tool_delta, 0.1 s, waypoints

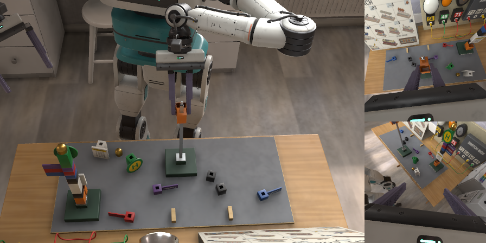R -435 856 842, 41 82 -40, -69 0 -72, 128. L 8 886 745, 3 85 -53, -100 0 -6, 31. Base. Camera 1148, 1 78 62, 100 -1 0

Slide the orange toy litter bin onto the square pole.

R501500500 L473500541500500500491 B500500500
